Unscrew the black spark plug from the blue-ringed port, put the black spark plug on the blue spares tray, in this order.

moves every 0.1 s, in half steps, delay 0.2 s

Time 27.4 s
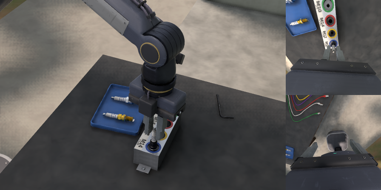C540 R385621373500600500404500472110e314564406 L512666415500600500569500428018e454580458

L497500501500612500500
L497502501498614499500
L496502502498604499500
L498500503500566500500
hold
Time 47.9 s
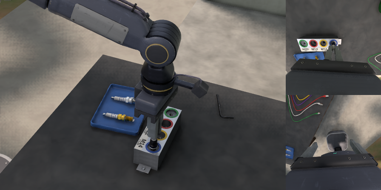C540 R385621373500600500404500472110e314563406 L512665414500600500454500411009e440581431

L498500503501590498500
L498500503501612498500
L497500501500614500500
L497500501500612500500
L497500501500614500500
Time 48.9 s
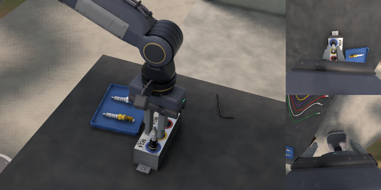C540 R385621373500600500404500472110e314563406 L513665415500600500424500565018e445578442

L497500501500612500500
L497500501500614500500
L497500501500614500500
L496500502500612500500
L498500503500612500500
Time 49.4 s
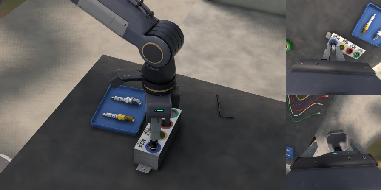C540 R385621373500600500404500472110e314563406 L513665414500600500519500598018e448578448

L499500502498614499500
L497500501498612499500
L497500501500612500500
L497500501500614500500
L497500501500614500500
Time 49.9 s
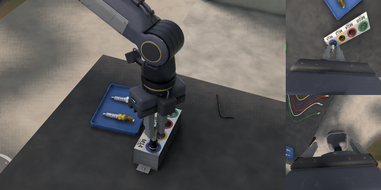C540 R385621373500600500404500472110e314563406 L513665415500600500594500534018e451578453

L499500502501612498500
L499500502501612498500
L496500502500610500500
L497500501498612499500
L497500501498612499500
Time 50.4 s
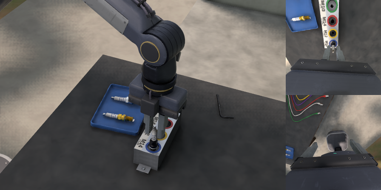C540 R385621373500600500404500472110e314563406 L513665415500600500576500435018e453579457

L496500502500614500500
L496500502500614500500
L499500502500614500500
L499502502500606500500
L497502501500566500500
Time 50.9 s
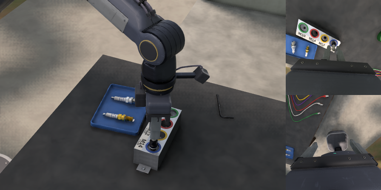C540 R385621373500600500404500472110e314563406 L513665415500600500482500402018e456581462

L497500501498526499500
hold
L497500501500500500482
hold
hold
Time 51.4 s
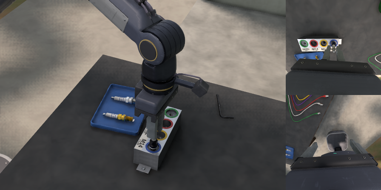C540 R385621373500600500404500472110e314563406 L513665414500600500454500411018e456581463

hold
L498500503
hold
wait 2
L498500503500452500500
L498498503500406500500
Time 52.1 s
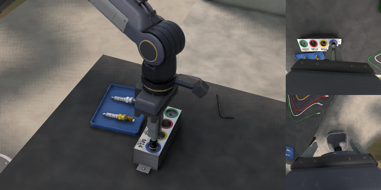C540 R385621373500600500404500472110e314563406 L512665414500600500454500411009e456581463

L498498503500386500500
L498496503500386500500
L498496503500388500500
L498494503502384501500
L498494503502386501500
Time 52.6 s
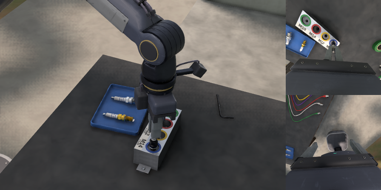C540 R385621373500600500404500472110e314563406 L512665414500600499546499411009e454579459

L499494502500386500500
L499494502501386498500
L499494502501384498500
L499494502500386500500
L499494502500386500500
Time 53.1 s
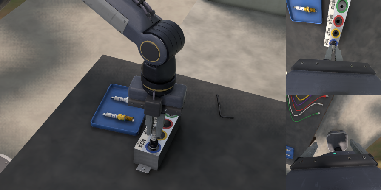C540 R385621373500600500404500472110e314563406 L512665414500600500600500495009e451578455

L499494502500388500500
L499494502500386500500
L501494503500386500500
L501494503500388500500
L501494503501388498500
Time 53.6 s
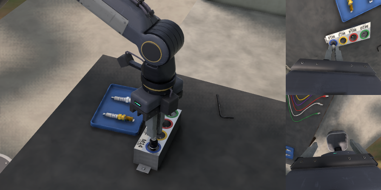C540 R385621373500600500404500472110e314563406 L512665414500600500553500585009e449577450

L501494503501388498500
L501494503500388500500
L501494503500388500500
L501494503501388498500
L500494504501386498500
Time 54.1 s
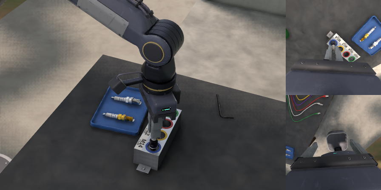C540 R385621373500600500404500472110e314563406 L512664414499600500455500589009e446578445

L500494504501388498500
L500494504501386498500
L500494504501386498500
L500494504500386500500
L500494504500386500500
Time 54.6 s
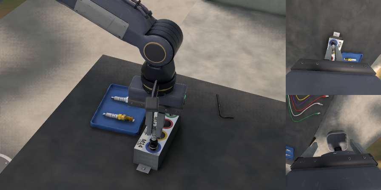C540 R385621373500600500404500472110e314563406 L512664414500600500400500505009e443578439

L500494504500384500500
L500496504503386499500
L500496504503394499500
L500496504500434500500
L500496504500474500500
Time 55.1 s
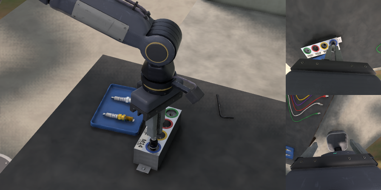C540 R385621373500600500404500472110e314563406 L512664414500600500444500417009e441580432

hold
hold
L500498504501500498510
L500500504501508498509
L498502503500548500500
L497502501500590500500
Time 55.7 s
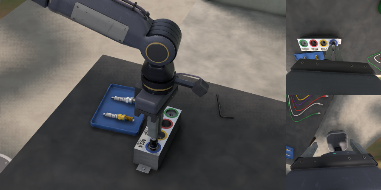C540 R385621373500600500404500472110e314563406 L513664415500600500452500412017e441581432

L498500499500610500500
L497500501500614500500
L497500501500612500500
L497500501498612499500
L497500501498614499500
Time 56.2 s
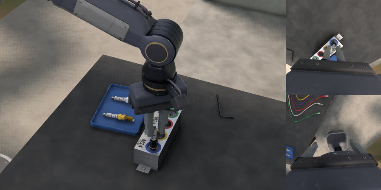C540 R385621373500600500404500472110e314563406 L513664415500600500401500487018e443579438

L496500502500614500500
L497502501501612498500
L499500502500612500500
L497500501500614500500
L497500501500614500500
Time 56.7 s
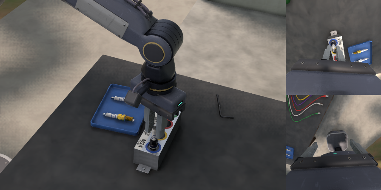C540 R385621373500600500404500472110e314563406 L513664414500600500439500579018e446578444

L497500501500614500500
L499500502500612500500
L498500503498612499500
L496500502498614499500
L497500501500612500500
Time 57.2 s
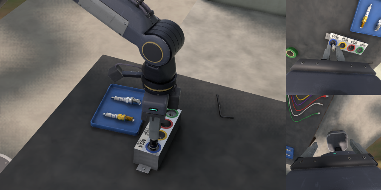C540 R385621373500600500404500472110e314563406 L513664415500600500538500592018e449577449

L497502501500612500500
L497502501500614500500
L497500501501614498500
L499498502501614498500
L499500502500614500500
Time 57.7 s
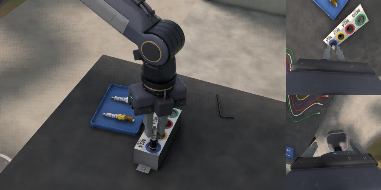C540 R385621373500600500404500472110e314563406 L513665414500600500599500514018e451578454

L498500503500614500500
L496500502500612500500
L497500501498612499500
L497502501498610499500
L497500501500614500500
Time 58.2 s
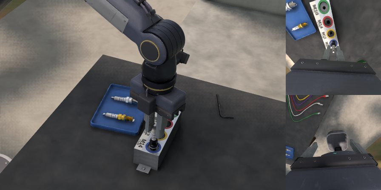C540 R385621373500600500404500472110e314563406 L513664414500600500561500421018e454579458

L497500501500614500500
L497500501500612500500
L498502503500606500500
L499500502498568499500
L497500501498526499500
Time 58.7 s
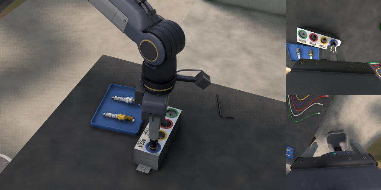C540 R385621373500600500404500472110e314563406 L513664415500600500464500407018e456581462

hold
L497500501500498500482
L497500501500498500500
hold
hold
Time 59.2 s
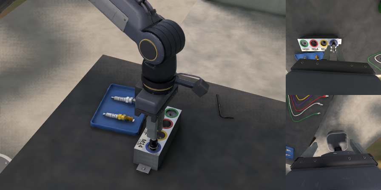C540 R385621373500600500404500472110e314563406 L513664414500600500454500411018e456581463

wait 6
L500500504
hold
hold
L500500504500454500500
L500498504500408500500
L500498504501390498500
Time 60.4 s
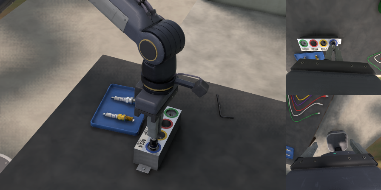C540 R385621373500600500404500472110e314563406 L512664414500600500458499409009e456581462

L500496504503386499500
L500496504500384500500
L500494504500386500500
L500494504500384500500
L500494504501386498500
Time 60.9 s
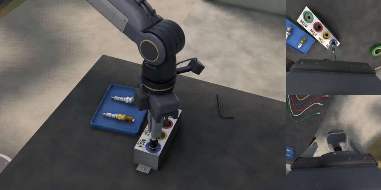C540 R385621373500600500404500472110e314563406 L512664414500600499555500416009e454579458

L500494504503386499500
L500494504502386501500
L500494504500384500500
L500494504501384498500
L500494504501384498500
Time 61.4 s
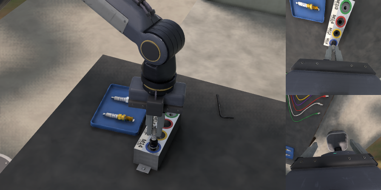C540 R385621373500600500404500472110e314563406 L512664414499600500600501505009e451578454

L500494504500386500500
L500494504500386500500
L500494504500384500500
L500494504500386500500
L500494504500384500500
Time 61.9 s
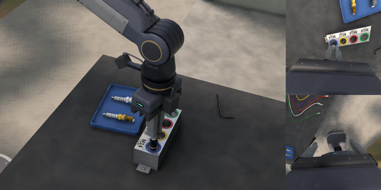C540 R385621373500600500404500472110e314563406 L512664414500600500546500589009e448577449

L500494504502384501500
L500494504502384501500
L500494504501386498500
L500496504501388498500
L500496504501388498500
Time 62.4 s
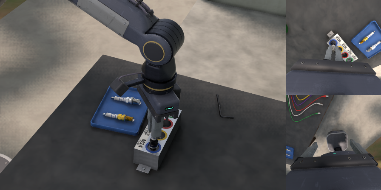C540 R385621373500600500404500472110e314563406 L512664414499600500445500583009e446577444

L500496504501386498500
L500496504500384500500
L500496504500388500500
L500496504500388500500
L500496504503384499500
